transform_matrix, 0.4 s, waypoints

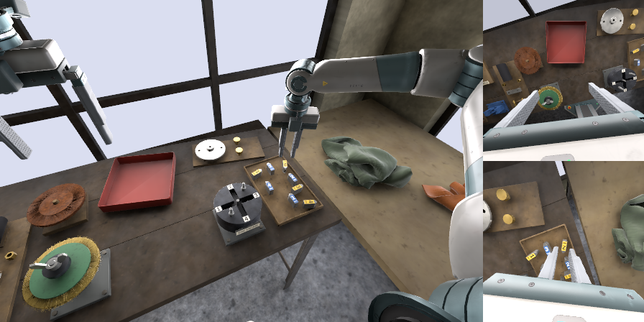R 593 -324 886, 0 0 -100, -37 -93 0, 27. L 520 197 1122, 0 0 -100, 0 -100 0, 128. Base. Camera 133 -24 1388, 67 -20 -72, -29 -96 0
right matrix: 0.927 -0.375 -0.002 0.593 -0.375 -0.927 -0.001 -0.324 -0.002 0.002 -1.000 0.886; gripper: 0.027
left matrix: 1.000 0.000 -0.002 0.520 0.000 -1.000 0.002 0.197 -0.002 -0.002 -1.000 1.122; gripper: 0.128
base: 0.000 0.000 0.000

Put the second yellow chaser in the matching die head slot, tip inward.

right matrix: 0.927 -0.375 0.000 0.593 -0.375 -0.927 0.000 -0.324 0.000 0.000 -1.000 0.865
left matrix: 1.000 0.000 -0.001 0.520 0.000 -1.000 0.002 0.197 -0.001 -0.002 -1.000 1.122
